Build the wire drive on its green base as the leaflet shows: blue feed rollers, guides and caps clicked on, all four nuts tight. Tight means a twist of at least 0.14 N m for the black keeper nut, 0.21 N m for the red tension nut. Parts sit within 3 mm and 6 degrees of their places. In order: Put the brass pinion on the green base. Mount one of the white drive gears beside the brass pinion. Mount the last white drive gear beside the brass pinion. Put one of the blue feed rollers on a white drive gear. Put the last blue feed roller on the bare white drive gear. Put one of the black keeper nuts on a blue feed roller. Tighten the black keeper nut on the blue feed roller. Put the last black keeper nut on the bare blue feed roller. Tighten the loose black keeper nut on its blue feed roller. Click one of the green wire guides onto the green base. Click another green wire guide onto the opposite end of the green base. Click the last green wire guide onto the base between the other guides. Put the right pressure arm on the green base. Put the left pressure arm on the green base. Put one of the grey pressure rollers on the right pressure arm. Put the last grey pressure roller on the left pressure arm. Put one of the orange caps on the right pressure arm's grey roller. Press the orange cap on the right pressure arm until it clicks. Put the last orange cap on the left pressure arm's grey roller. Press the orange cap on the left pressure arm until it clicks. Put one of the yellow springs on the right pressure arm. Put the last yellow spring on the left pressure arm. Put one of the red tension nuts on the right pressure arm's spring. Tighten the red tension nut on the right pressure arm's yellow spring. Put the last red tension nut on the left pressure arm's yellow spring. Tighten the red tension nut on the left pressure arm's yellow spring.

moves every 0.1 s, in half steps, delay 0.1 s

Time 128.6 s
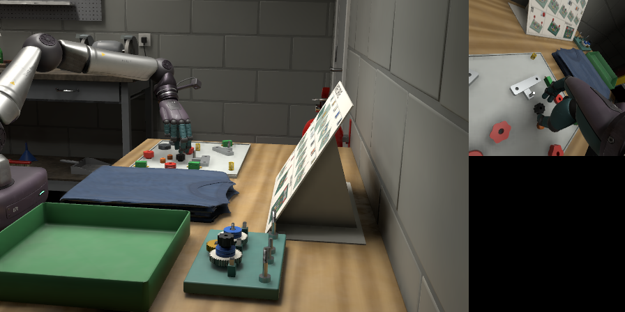C514 R468591651500600500544500410035t515522624i524572626m506572625r490540566l479539560e381523624

R498528499
R498520499
R499514497
R499508497
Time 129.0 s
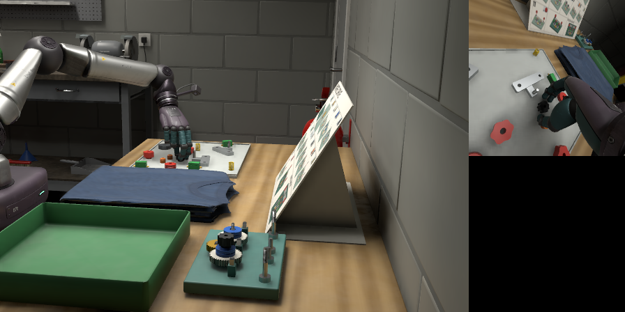C514 R467595651500600500544500410035t515522624i524572626m506572625r490540566l479539560e381525625

hold
hold
hold
Rt500505500i500494500m500495500
hold
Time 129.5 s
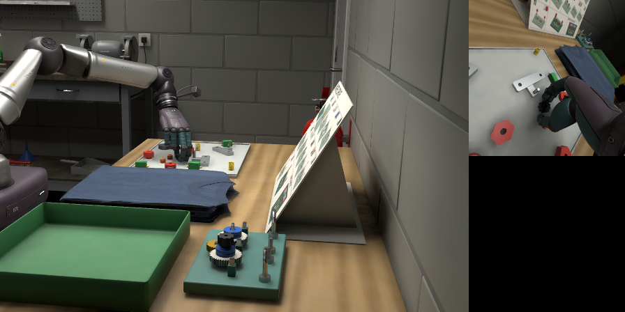C514 R467596651500600500544500410034t515522624i524572626m506572625r490540566l479539560e381526625

Rt500505500i500494500m500495500
Rt500505500i500494500m500495500
Rt500504500i500494500m500495500
Rt500505500i500494500m500495500
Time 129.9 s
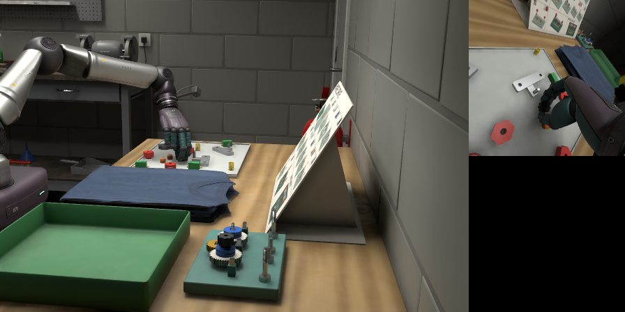C514 R467596651500600500544500410021t515528625i524564626m506565626r490540566l479539560e381526625

Rt500502499i500498499m500499499
Rt501507498i499497499m500498499r500500499l500500499
Rt502512497i499495498m500496498r500500497l501500497
Rt502514496i499493498m500494498
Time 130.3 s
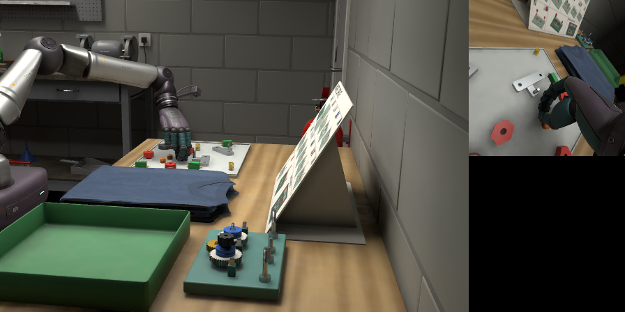C514 R467596651500600500544500410020t515529624i524563626m506564625r490540565l479539559e381525625

R499496497r500500497
R499488497500498500500i498492497m500493497r500500497l501500497
R500480491500496500500
R503472473500486500500r500500497
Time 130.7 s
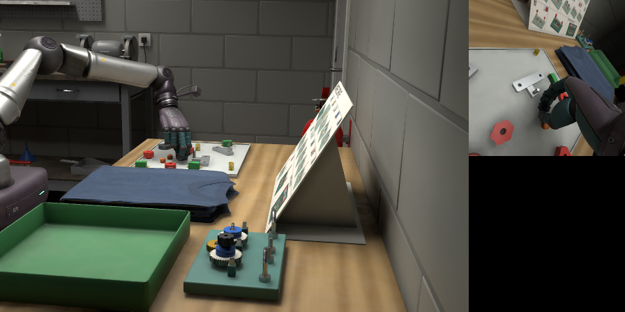C514 R468595651500600500544500410018t515530624i524562625m506563625r490540561l479539556e381525625

R508468449500476500500t502513496i499492498m500494498r500500497l500500498
R515466417500462500500
R522466392500450500500
R527466365500436500500r499501498l500501498
